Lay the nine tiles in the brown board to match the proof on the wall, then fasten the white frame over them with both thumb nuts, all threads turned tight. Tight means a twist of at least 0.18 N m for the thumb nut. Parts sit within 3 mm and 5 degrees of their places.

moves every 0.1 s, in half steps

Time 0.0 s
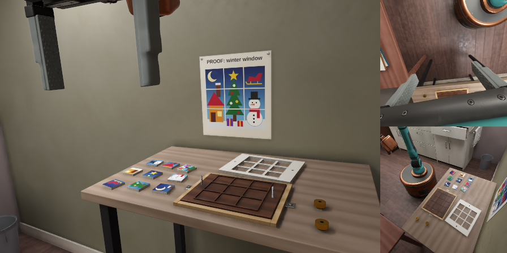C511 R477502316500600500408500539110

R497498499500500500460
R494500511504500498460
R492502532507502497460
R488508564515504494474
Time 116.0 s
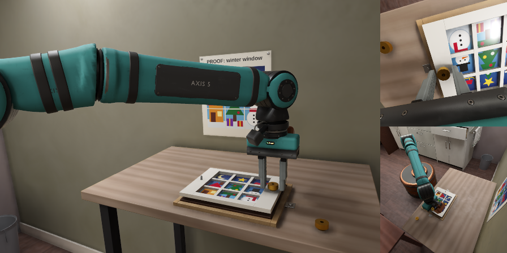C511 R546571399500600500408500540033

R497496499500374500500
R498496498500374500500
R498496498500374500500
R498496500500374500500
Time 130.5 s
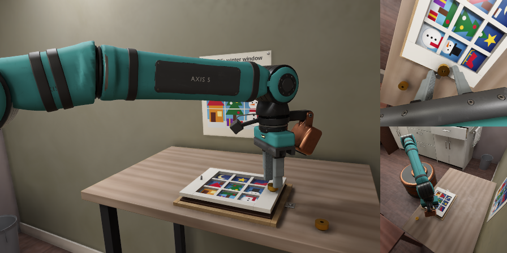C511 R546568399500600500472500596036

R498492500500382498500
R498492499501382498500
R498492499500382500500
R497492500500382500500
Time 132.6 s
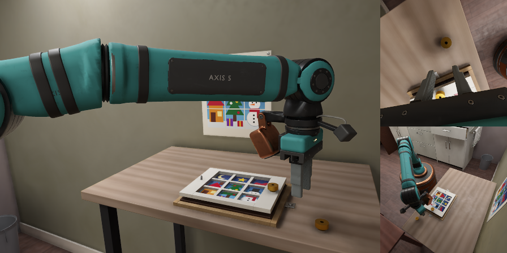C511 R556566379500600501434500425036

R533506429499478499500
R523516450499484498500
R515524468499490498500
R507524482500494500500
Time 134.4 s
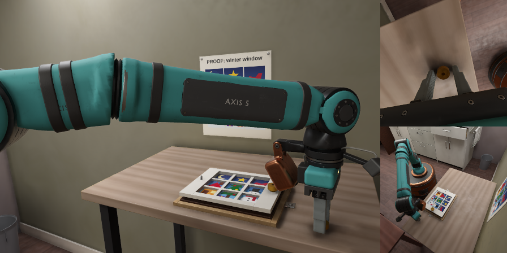C511 R561579370500600500443500418036

R497498500500500500481
hold
R497496500
hold
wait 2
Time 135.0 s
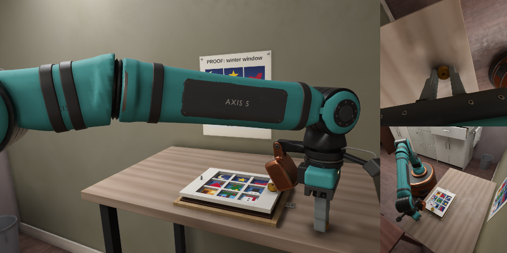C511 R561580370500600500443500418023

R497476500500500500490
R494452502500498500500
R478428518499490498500
R457422537499480498500
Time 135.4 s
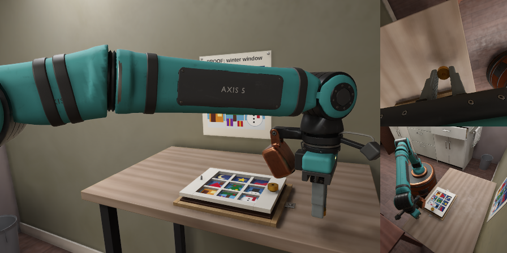C511 R559571372500600500446500416023

R434438559500470500500
R419466571500462500500
R412488577500458500500
R411492578500456500500
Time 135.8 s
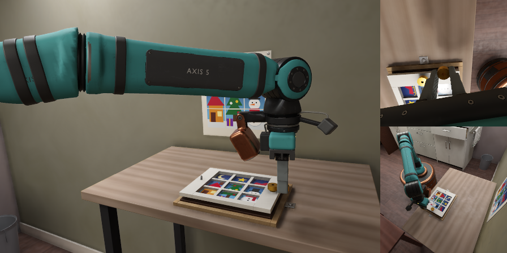C511 R544565386501600499468500405023

R412492578501458502500
R412494578501458502500
R413494578500458502500
R412494577500458500500
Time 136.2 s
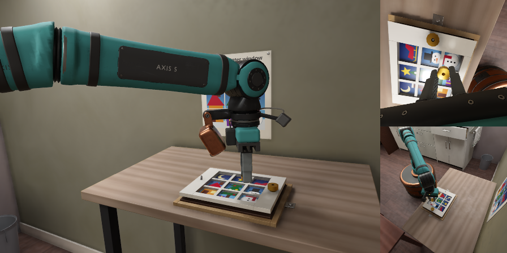C511 R528565401500600499496499400023

R411492579502458500500
R412494576502458500500
R419494571500462500500
R429494563500466500500
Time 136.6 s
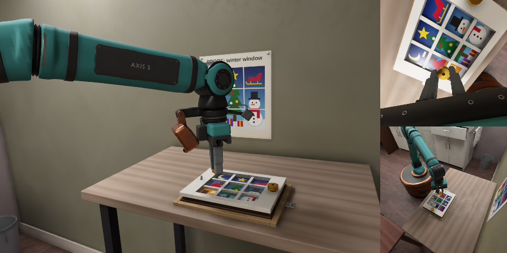C511 R512564415501600499523499403023

R442494551500472500500
R454494540502478501500
R469496526501486503500
R480496516500492500500
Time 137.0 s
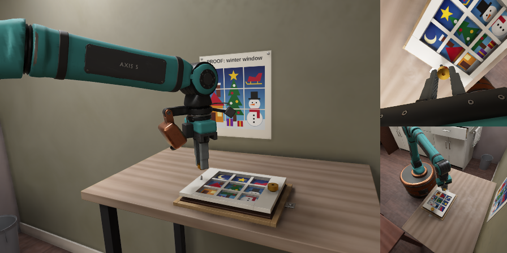C511 R504564422500600500536500407023

R489496507500496500500
hold
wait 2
R497498501
R497502501
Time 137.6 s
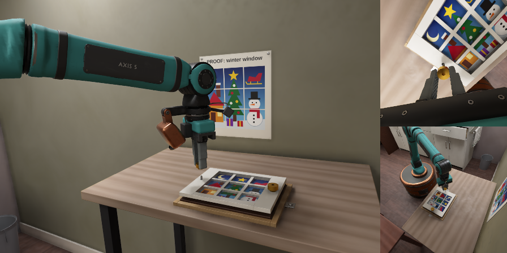C511 R504564423500600500537500407023

R498506499
R498508499
R498508499
R498510499
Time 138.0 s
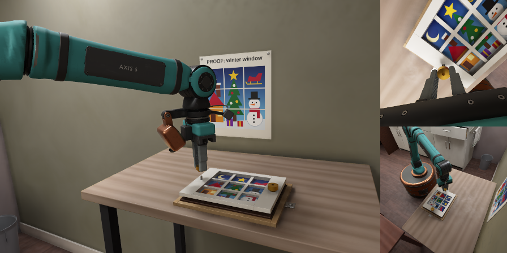C511 R504566423500600500537500407023

R498510499
R496510499
R496510499
R496510499
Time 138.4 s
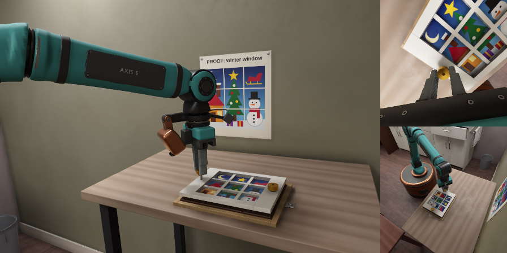C511 R504568423500600500537500407023

R498510499
R498510499
R498510499
hold
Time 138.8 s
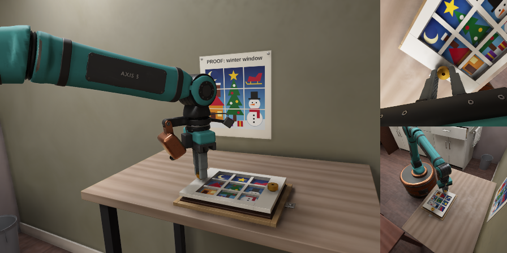C511 R504571423500600500537500407023

R498500499
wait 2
R498500499500546500500
R498500499500592500500
R498500499500622500500
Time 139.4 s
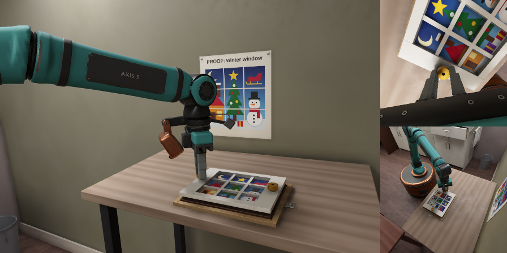C511 R504571423500600500511500401023

R498500500500626500500
R498500500500626500500
R498500501500626500500
R497500499500628500500
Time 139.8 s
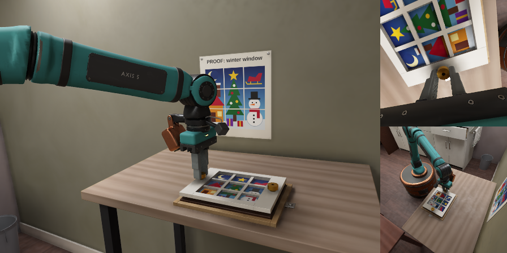C511 R504571423500600500434500425023

R497500500500628500500
R498500499500628500500
R498500499500628500500
R498500500500628500500
